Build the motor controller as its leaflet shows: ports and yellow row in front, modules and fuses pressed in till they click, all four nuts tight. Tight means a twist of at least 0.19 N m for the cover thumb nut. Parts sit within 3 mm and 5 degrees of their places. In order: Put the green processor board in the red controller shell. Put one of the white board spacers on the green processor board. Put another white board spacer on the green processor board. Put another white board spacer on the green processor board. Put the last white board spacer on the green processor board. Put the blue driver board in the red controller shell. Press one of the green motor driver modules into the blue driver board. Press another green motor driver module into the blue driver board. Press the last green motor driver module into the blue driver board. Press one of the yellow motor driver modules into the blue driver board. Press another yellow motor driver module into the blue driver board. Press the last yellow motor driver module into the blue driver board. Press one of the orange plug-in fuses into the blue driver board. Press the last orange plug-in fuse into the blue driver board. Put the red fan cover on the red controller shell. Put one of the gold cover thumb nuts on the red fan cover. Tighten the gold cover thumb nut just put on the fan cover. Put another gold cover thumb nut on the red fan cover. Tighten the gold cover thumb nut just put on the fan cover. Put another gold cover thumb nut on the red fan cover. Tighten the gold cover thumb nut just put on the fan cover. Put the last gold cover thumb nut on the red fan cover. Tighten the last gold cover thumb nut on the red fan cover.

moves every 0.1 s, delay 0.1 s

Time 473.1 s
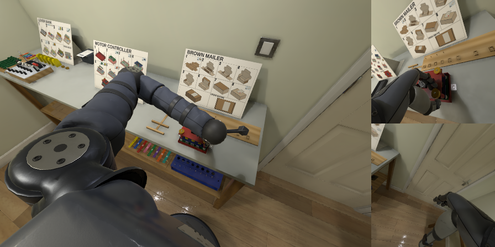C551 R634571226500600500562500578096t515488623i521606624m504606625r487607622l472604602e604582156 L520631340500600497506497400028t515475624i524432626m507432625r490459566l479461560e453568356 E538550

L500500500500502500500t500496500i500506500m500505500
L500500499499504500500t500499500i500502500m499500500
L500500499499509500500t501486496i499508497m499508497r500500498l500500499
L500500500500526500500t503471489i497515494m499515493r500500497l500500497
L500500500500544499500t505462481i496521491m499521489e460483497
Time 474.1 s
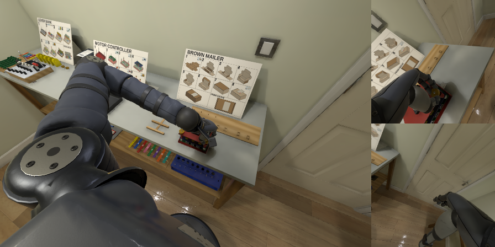C551 R634571226500600500562500578096t515488623i521606624m504606625r487607622l472604602e604582156 L520631340497600498416497446014t517468623i522437625m503441624r490459561l479460555e429558352 E538550

L500500500499537499500t499471487i498518493m502512494r500500497l500500498
L500500499499533499500t499475490i496515495m500511495l500500498
L500500499500531500500t500479492i496513496m500510496r500499497l500500498
L500500500500529500500t501482493i497512496m500510496l500499498
L500500501500528500500t501483494i497511496m500509496e508498503
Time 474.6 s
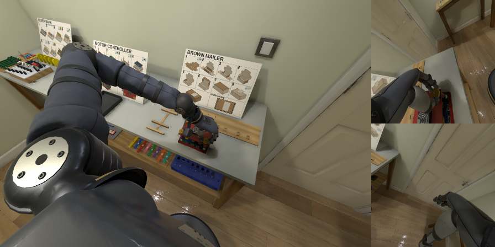C551 R634571226500600500562500578096t515488623i521606624m504606625r487607622l472604602e604582156 L520631340497600500400497509015t514468623i525438626m506438625r490459558l479459552e426548351 E538550

L500500501500528500500t501483495m500508497r499499499e505511502
Re501501500 L500500500500533500500t502481494i496512496m500509497e505523502
L500499500500540500500t502477492i496513495m500510496r500499499e510527503
L500500501500545500500t502476491i496514495m500511495r500499499
L500500500500550500500
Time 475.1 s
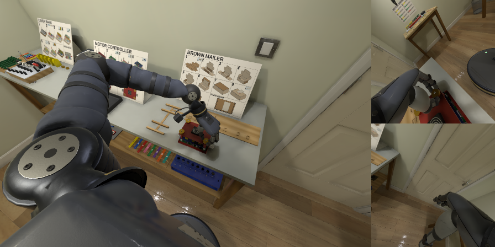C551 R634572226500600500562500578096t515488623i521606624m504606625r487607622l472604602e604583156 L520632340498600502424497565015t515469624i524438626m506439625r490458556l478458551e430555352 E538550

L500500500500554500500i497515494e542505510
L500500500500555500500
L500499500500555500500t502475490m500511495
L500500500500554500500e546500503
L499500500501554500500t500474489i497517494m500512495
